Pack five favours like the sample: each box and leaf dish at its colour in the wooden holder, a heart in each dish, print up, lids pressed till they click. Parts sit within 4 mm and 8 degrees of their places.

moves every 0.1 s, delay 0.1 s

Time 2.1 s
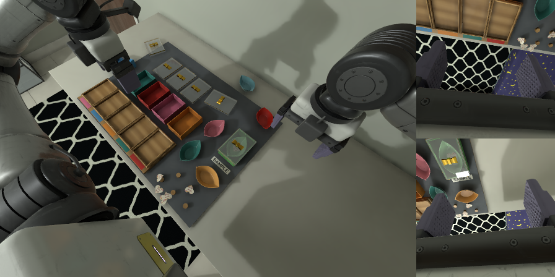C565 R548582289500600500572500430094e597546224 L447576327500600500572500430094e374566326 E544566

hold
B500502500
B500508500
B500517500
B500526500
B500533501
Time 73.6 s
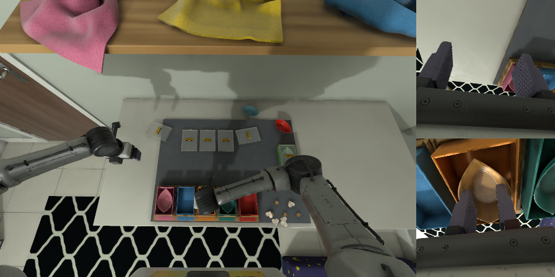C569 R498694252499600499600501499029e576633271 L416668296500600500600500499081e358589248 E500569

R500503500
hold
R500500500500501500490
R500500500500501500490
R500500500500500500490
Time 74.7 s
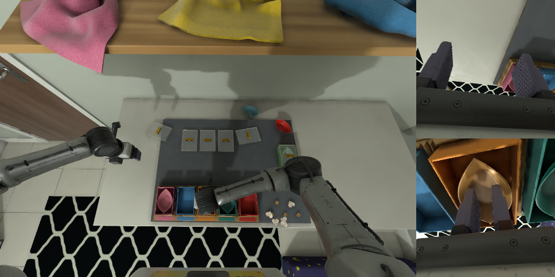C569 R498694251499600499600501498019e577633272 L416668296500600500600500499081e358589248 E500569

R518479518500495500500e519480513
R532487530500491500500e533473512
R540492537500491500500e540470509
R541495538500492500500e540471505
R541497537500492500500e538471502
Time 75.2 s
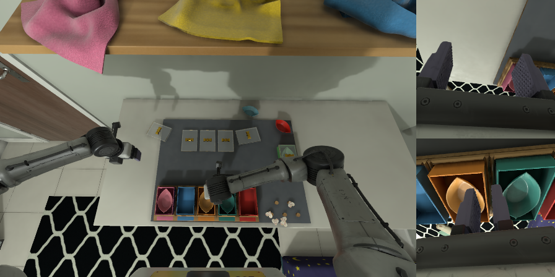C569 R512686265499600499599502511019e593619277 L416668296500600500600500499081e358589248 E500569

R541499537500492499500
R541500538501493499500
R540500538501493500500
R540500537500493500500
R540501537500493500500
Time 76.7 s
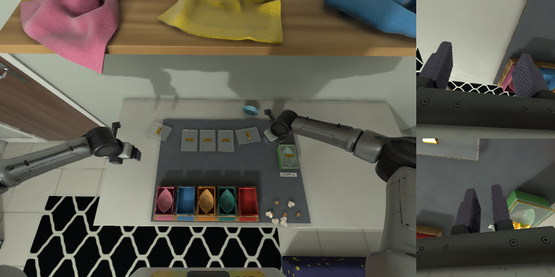C569 R577689324499600499588501548019e619596272 L416668296500600500600500499081e358589248 E500569

R539508536501492499500
R538510535500492500500
R530512529500492500500
R522513520501493499500
R511508509501496499500
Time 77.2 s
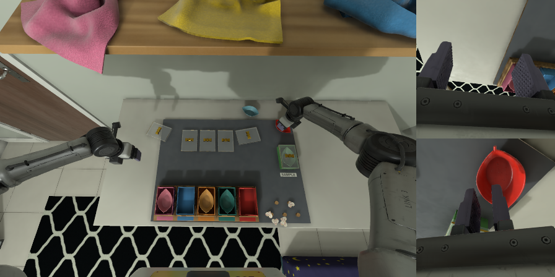C569 R597693343499600499580501560019e611602277 L416668296500600500600500499081e358589248 E500569

hold
hold
hold
R499505500500499500500
R499510500
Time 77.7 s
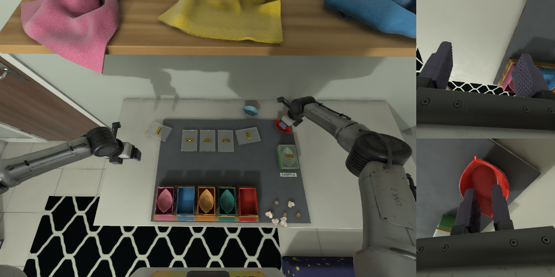C569 R600695346500600500578500563019e608604278 L416668296500600500600500499081e358589248 E500569

R499510499
R500507499500500500512
R501503500
R500501501
R500501501
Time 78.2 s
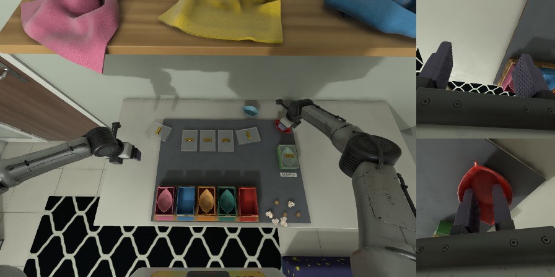C569 R600699346500600500577500564025e605607278 L416668296500600500600500499081e358589248 E500569

R500501500
hold
R499498499500499500500
R498490496500493500500
R495481492500487500500
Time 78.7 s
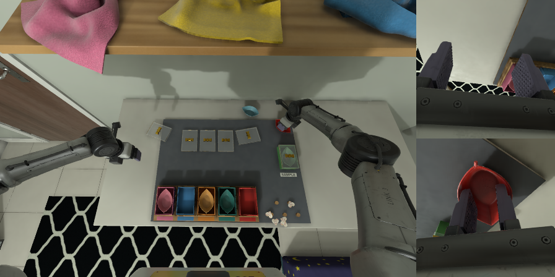C569 R600699346500600500577500564029e605607278 L416668296500600500600500499081e358589248 E500569

R489475480500478500500e531473490
R481474466500471500500
R476477458499468500500
R474481455499468500500
R473484454500469500500
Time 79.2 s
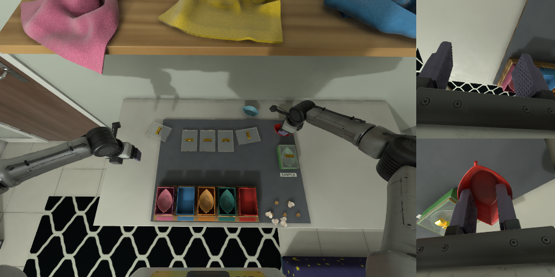C569 R591686330500600500537500593029e623592269 L416668296500600500600500499081e358589248 E500569

R473486454500469500500
R473489453499470500500e512489490
R472490453499470500500e509490493
R472492453499470501500
R472493453499470501500
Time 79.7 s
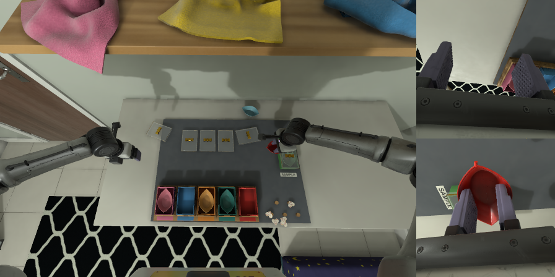C569 R576678305500600501481499598029e630587263 L416668296500600500600500499081e358589248 E500569

R472495452499470500500
R472497452500470500500
R472499452500470500500
R472500453499470500500e490507510
R472502454499469500500e486509514
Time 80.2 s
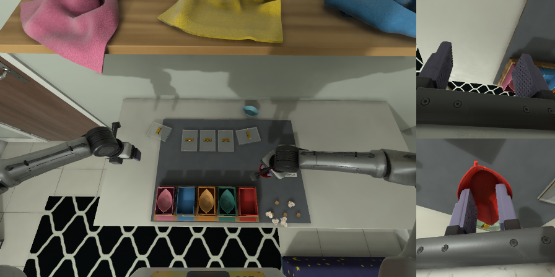C569 R562677281500600500435500576029e630589263 L416668296500600500600500499081e358589248 E500569

R472505454500468500500e481516515
R473510453500467500500
R475514456500467500500e477531509
R481517468500470500500e482531502
R488519480499476500500e489527495
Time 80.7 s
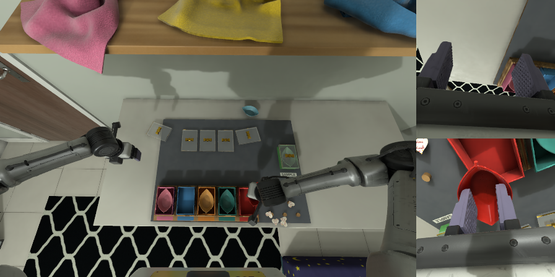C569 R546682254500600500402500518029e618603270 L416668296500600500600500499081e359589248 E500569

R495513491499487500500e496516495
hold
hold
hold
hold
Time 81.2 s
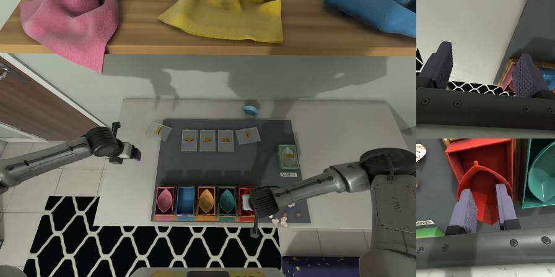C569 R544686251500600500400500501029e617607269 L416668296500600500600500499081e358589248 E500569

R499511500501500501500
R498521501
R498521500
R500515500
R500510501
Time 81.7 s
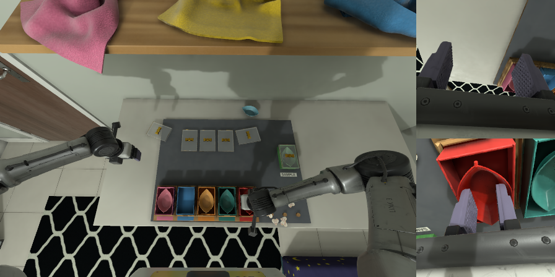C569 R543692251500600501400500502029e615610268 L416668296500600500600500499081e358589248 E500569

R500506500500500500490
R500503500500501500490
R500501500500501500490
hold
hold
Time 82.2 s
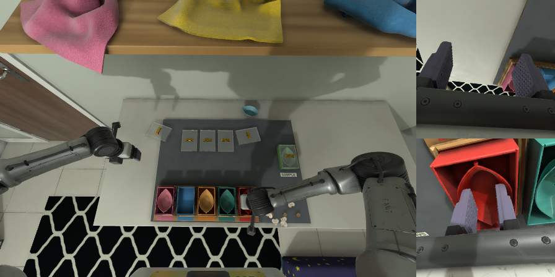C569 R543695251500600501400500502023e614612267 L416668296500600500600500499081e358589248 E500569

hold
R500498500
R500490500
R500483502500501500500
R502484513500510500500
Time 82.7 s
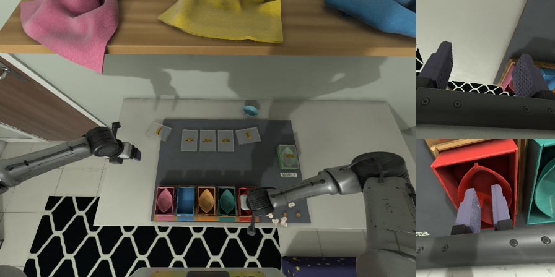C569 R543694251499600501400499502019e615611268 L416668296500600500600500499081e358589248 E500569

R504489526500519500500
R506490540500524500500
R506488549500525500500
R507486554500524500500
R507487554500523500500
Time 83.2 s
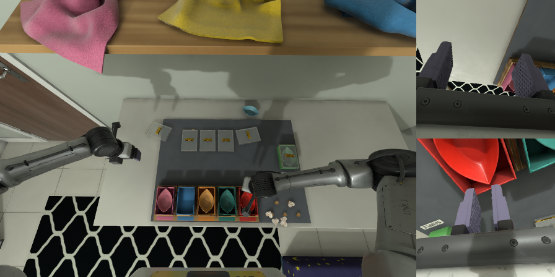C569 R546686270500600501408500540019e620603268 L416668296500600500600500499081e358589248 E500569

R507487554500523500500
R508487554500522500500e498486509
R508487553500522500500e496487510
R507487554500522500500e493490511
R506487553500521500500
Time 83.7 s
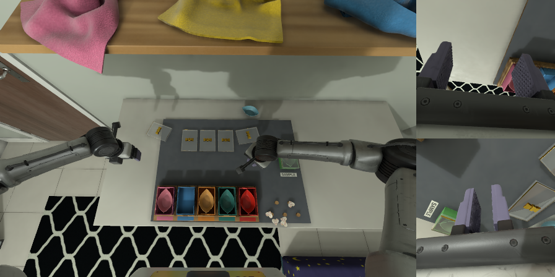C569 R550679297500600500430500572019e619597272 L416668296500600500600500499081e358589248 E500569

R507487554500521500500
R508487554500521500500
R507487553500521500500
R507487553501522500500
R507487554501522500500e478495517
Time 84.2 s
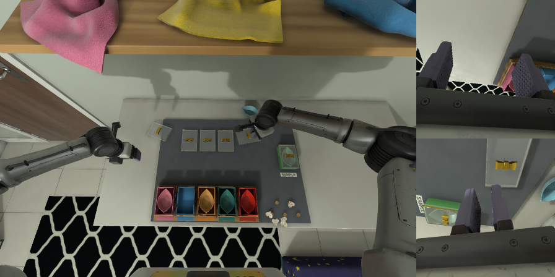C569 R554671329499600499468500595019e610594280 L416668296500600500600500499081e358589248 E500569

R507488554500522499500e473496518
R507487554500523499500e468496520
R507488553500524500500
R507488552501525500500
R506491543501524499500
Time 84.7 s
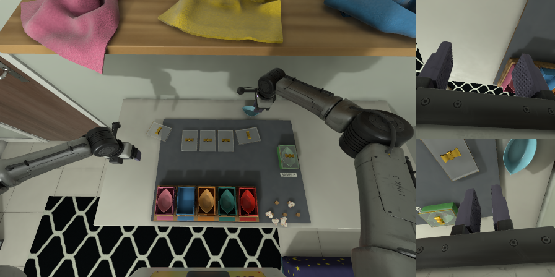C569 R559664359499600499512501599019e592593291 L416668296500600500600500499081e358589248 E500569

R504494532500522499500
R502497517500514499500
hold
hold
R501501500
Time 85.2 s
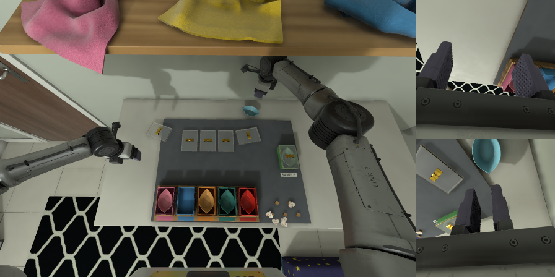C569 R560662370500600499538501593019e580593295 L416668296500600500600500499081e359589248 E500569

hold
hold
hold
R500502500
R500504500e501503500 Le499501499
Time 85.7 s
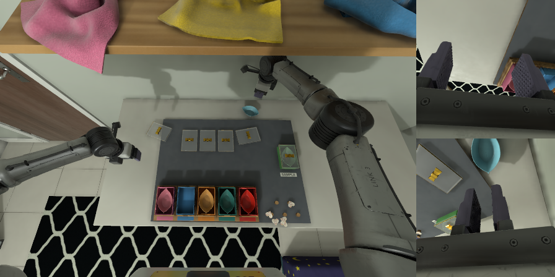C569 R560662370500600500537500593019e580593295 L416668296500600500600500499081e358589248 E500569

R500507500e502506500 Le498504498
R500509500e502509500 L500499500e498506498
R500511500e501511500 Le498506497
R500514500e500514500 Le497508497
R500516500e500517500 Le497509497
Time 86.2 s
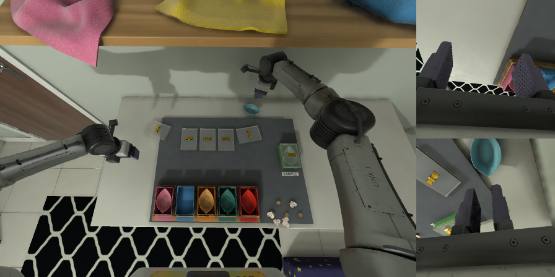C569 R560662370500600500537500593019e581592295 L416662296500600500600500499081e357586247 E500569

R500518500e500518500 Le497511497
R500519500e501519500 Le497512496
R500520500e501520500 Le497513496
R500521500e501521500 Le497513496
R500521500e500522500 Le497513497
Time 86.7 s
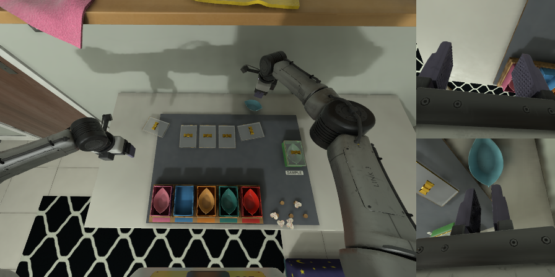C569 R560662370500600500537500593019e581591295 L416652296500600500600500499081e356582246 E500569

R500521500e500521500 Le497513497
R500521500e500520500 Le498513497
R500519500e500520500 Le498513497
R500518500e500519500 Le498513497
R500517500e500517500 L500501500e498512498
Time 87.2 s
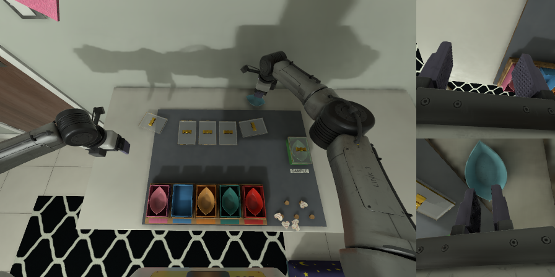C569 R560662370500600500537500593019e580592295 L416641296500600500600500499081e355578244 E500569

R500515500e500515500 Le499510498
R500512500e501513500 Le499508499
R500511500e500510500
R500508500e500507500
R500504501e499505499
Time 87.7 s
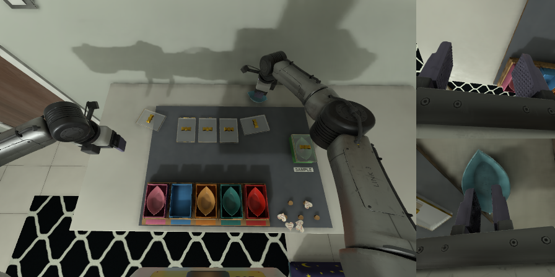C569 R560662370500600500537500593019e581592295 L416634296500600500600500499081e354576244 E500569

R500502500e500503500 L500501500
R500501500
hold
hold
hold
R500506500500502500500
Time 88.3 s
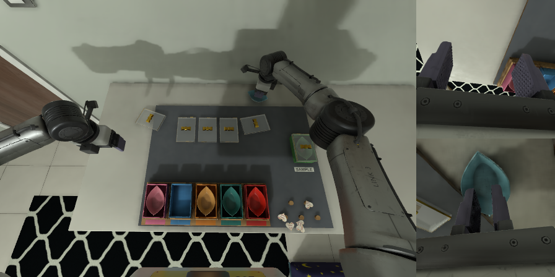C569 R560662370500600500537500593019e580593295 L416633296500600500600500499081e354576244 E500569

R500510500501503500500
R500510499
R500506499500501500512
R500503500
R500502501
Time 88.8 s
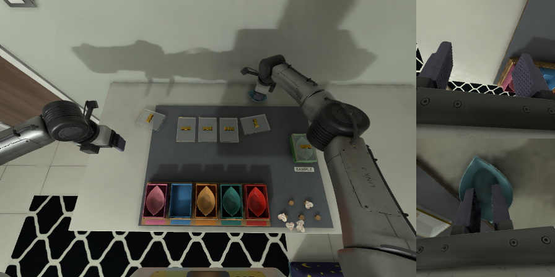C569 R560666370500600500541500591019e579595294 L416633296500600500600500499081e354576244 E500569

hold
R500501500
hold
R500500500
R500498500
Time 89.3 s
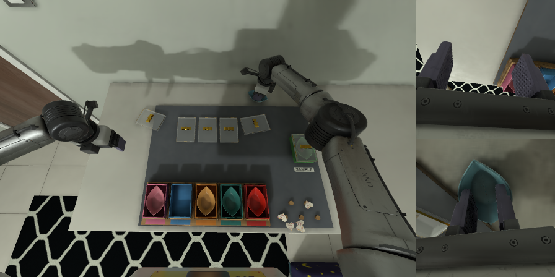C569 R560666370500600500541500591028e579595294 L416633296500600500600500499081e354576244 E500569

R500497500
R500494500
R500493500
R500495500
R500498500
